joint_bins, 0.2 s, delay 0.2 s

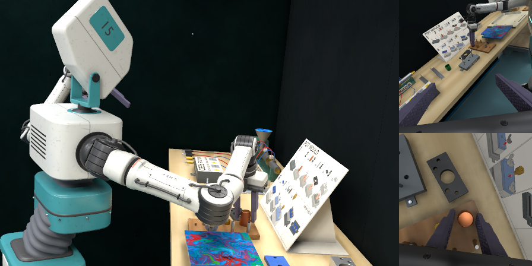R joints 68 53 -54 101 -103 92 10, 529 -262 947, 25 16 -96, 52 -85 0, 45. L joints -4 68 62 112 -48 100 -40, 314 341 1199, 42 -77 -48, -91 -35 -22, 128. Torso joints 341. Base. Camera -412 -1364 1493, 54 82 -19, 84 -54 8

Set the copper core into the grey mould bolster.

128 128 128 128 128 128 129 0 128 128 128 128 128 128 128 255 128 128 128 128
